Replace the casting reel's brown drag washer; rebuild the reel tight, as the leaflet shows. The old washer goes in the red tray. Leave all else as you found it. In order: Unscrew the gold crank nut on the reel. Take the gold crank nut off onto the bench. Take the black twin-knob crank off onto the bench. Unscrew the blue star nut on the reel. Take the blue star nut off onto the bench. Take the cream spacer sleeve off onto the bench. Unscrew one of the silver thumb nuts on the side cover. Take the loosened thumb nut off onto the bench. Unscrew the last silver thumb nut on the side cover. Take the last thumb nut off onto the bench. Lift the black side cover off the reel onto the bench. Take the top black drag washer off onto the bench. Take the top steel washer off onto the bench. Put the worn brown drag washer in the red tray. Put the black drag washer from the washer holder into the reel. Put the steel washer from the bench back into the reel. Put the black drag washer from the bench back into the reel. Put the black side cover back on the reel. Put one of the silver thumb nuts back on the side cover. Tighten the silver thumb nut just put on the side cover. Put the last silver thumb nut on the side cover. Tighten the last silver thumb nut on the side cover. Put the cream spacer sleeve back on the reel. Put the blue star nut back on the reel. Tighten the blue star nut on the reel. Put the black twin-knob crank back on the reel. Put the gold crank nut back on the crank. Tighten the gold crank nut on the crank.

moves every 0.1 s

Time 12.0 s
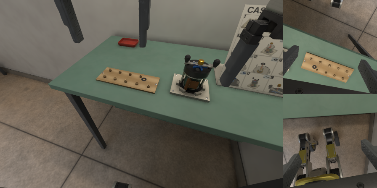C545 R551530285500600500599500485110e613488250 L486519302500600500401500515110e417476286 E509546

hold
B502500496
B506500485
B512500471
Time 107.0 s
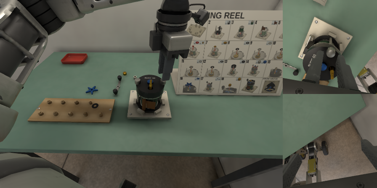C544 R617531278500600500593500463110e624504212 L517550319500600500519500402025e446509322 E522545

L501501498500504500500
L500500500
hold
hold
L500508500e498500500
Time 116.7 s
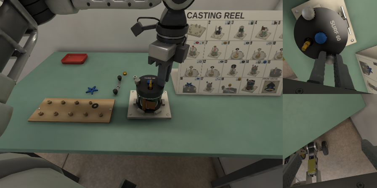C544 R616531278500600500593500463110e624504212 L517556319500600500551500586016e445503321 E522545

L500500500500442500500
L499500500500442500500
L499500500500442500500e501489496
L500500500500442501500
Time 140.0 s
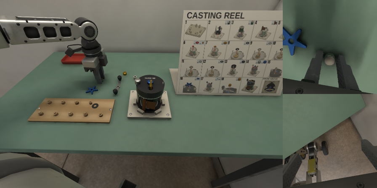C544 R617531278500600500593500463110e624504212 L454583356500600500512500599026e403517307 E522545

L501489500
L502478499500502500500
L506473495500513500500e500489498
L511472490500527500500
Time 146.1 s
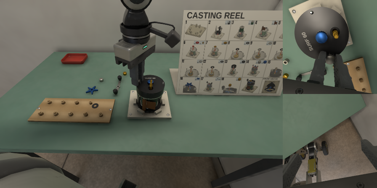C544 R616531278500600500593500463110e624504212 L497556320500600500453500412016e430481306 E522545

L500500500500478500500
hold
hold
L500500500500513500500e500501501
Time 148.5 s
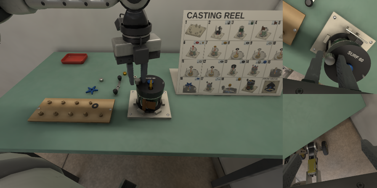C544 R617531278500600500593500463110e624504212 L497556320500600500598500521026e425502316 E522545

L500500500500558500500e500508503
L500500500500558500500
L500500500500558499500e500507502
L500501500500558500500
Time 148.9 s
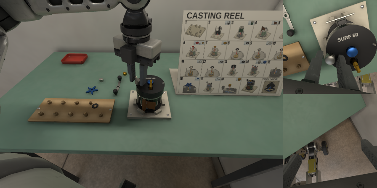C544 R616531278500600500593500463110e624504212 L497556320500600500578500438026e425506318 E522545

L500500500500558500500e501506502
L500500500500545500500
L500500500500522500500
hold
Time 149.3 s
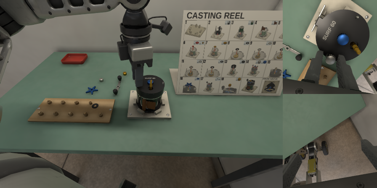C544 R617531278500600500593500463110e624504212 L497556320500600500528500404026e426508318 E522545

hold
hold
L500500500500500500474
hold
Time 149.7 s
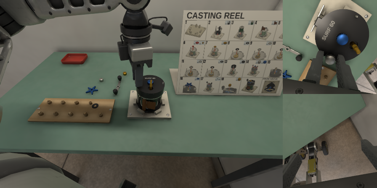C544 R617531278500600500593500463110e624504212 L497556320500600500526500404017e426508318 E522545

hold
hold
L500500500500487500500
L500500500500463500500e499494498
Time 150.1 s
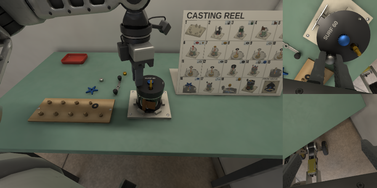C544 R617531278500600500593500463110e624504212 L497556320500600500541500409016e426508318 E522545

L500500500500447500500
L500500500500443500500
L500500500500442500500e499492497
L500500500500442500500
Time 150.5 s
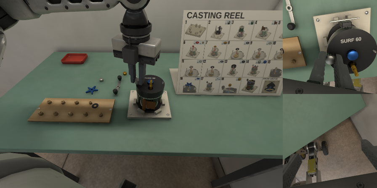C544 R617531278500600500593500463110e624504212 L497556320500600500596500472016e425505317 E522545

L500500500500442500500e500491497
L500500500500442500500
L500500500500442500500
L500500500500443500500e500490496
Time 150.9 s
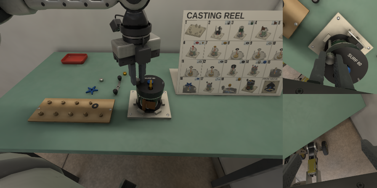C544 R616531278500600500593500463110e624504212 L497556320500600500583500555016e425502316 E522545

L500500500500443500500
L500500500500442501500
L500500500500442501500e501489496
L500500499500442500500
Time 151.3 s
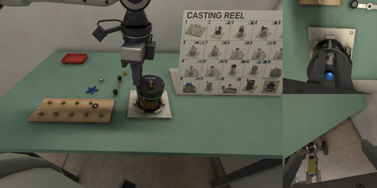C544 R617531278500600500593500463110e624504212 L498556320500600500511500599016e426498315 E522545

L500500499500442500500
L500500500500442500500e501490496
L500500500500442500500
L500500500500442500500e502489495
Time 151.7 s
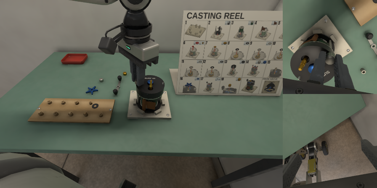C544 R617531278500600500593500463110e624504212 L498556320500600500431500572016e426494313 E522545

L500500500500442500500
L500500500500442500500e502488494
L500500500500442500500
L500500500500442500500e503487493
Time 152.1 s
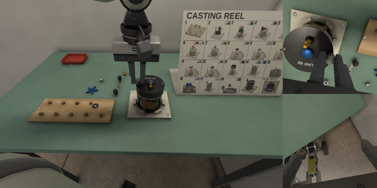C544 R617531278500600500593500463110e624504212 L498556320500600500400500493016e427489310 E522545

L500500500500442500500
L500500500500442500500e504487492
L500500500500443500500
L500500500500443500500e506486491
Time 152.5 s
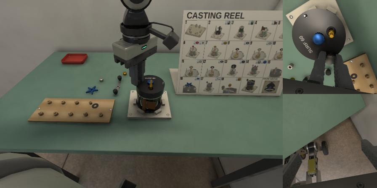C544 R617531278500600500593500463110e624504212 L497556320500600500441500419016e429483307 E522545

L500500500500455500510
L500500500500478500500
hold
hold
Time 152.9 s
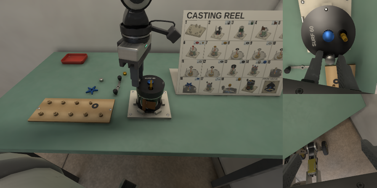C544 R617531278500600500593500463110e624504212 L497556320500600500468500405026e430480305 E522545

L500500500500514500500
L500500500500537500500
L500500501500552500500e496511507
L500500501500557500500
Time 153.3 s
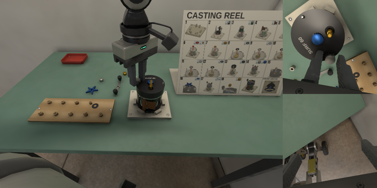C544 R617531278500600500593500463110e624504211 L497556320500600500422500438026e429483307 E522545

L501500500500558500500
L500500500500558500500e496513507
L499500500500558500500
L500500500500558500500e497511506
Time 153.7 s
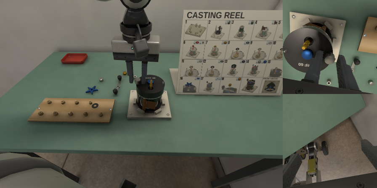C544 R617531278500600500593500463110e624504212 L497555320500600500402500521026e427489311 E522545

L500500500500558500500
L500500500500558500500e498510505
L500500500500559500500
L500500500500559500500e499510505
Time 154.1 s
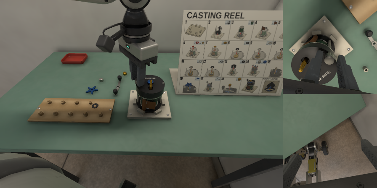C544 R617531278500600500593500463110e624504212 L497555320500600500454500589026e426494313 E522545

L500500500500558500500
L500500500500558500500e500509504
L500501500500558500500
L500500500500558500500e500508503
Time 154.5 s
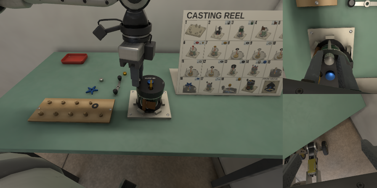C544 R617531278500600500593500463110e624504212 L497556320500600500539500592026e425499315 E522545

L500500500500558500500
L500500500500558500500e500507503
L500500500500558500500
L500500500500558500500
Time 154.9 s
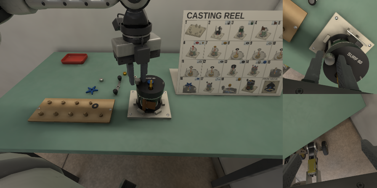C544 R616531278500600500593500463110e624504212 L497555320500600500596500529026e425502316 E522545

L500500500500558500500e499506502
L500500500500558500500
L500500500500558500500
L500500500500558500500e500509503
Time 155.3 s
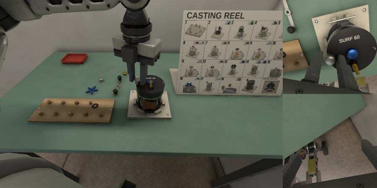C544 R617531278500600500593500463110e624504212 L497556320500600500583500445026e426506318 E522545

L500500500500558500500
L500500500500558500500e499504501
L500500500500545500500
L500500500500522500500
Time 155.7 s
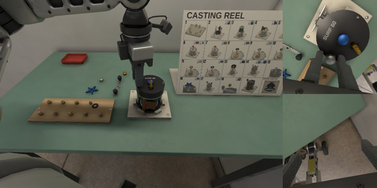C544 R617531278500600500593500463110e624504212 L497555320500600500525500403026e426508318 E522545

hold
hold
L500500500500500500474
hold
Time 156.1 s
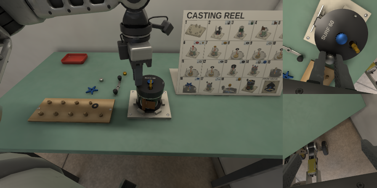C544 R617531278500600500593500463110e624504212 L497555320500600500523500403017e426508318 E522545

hold
hold
L500500500500496500500
L500500500500475500500
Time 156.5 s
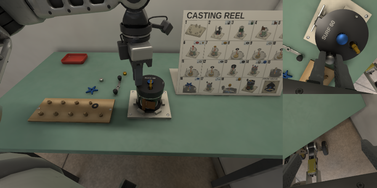C544 R617531278500600500593500463110e624504212 L497555320500600500530500405017e426508318 E522545

L500500499500453500500
L500500499500444500500e498491497
L500500499500443500500
L500500500500442500500
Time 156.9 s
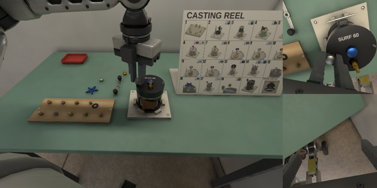C544 R617531278500600500593500463110e624504212 L497555320500600500591500459017e425505317 E522545

L500500500500442500500e499492497
L500500499500442500500
L500500499500442500500
L500500499500442500500e499491497
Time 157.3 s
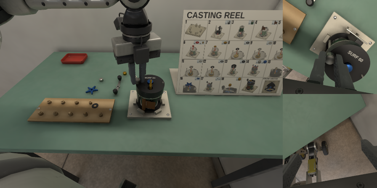C544 R617531278500600500593500463110e624504211 L497555320500600500590500544017e425503316 E522545

L500500499500442500500
L500500499500441500500e500490496
L500500500499441500500
L500500500499442500500
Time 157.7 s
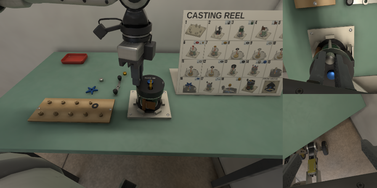C544 R617531278500600500593500463110e624504212 L498555320500600500523500597017e425498315 E522545

L500500499500442500500e501490496
L500500499500442500500
L500500499500442500500e502489495
L500500500499442500500
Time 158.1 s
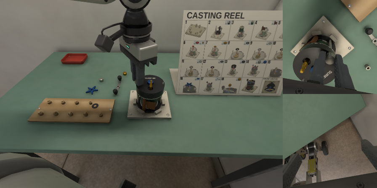C544 R617531278500600500593500463110e624504211 L498555320500600500440500580017e426494313 E522545

L500500500499442500500e502489495
L500500500500442500500
L500500499500442500500e503488494
L500500500500442500500
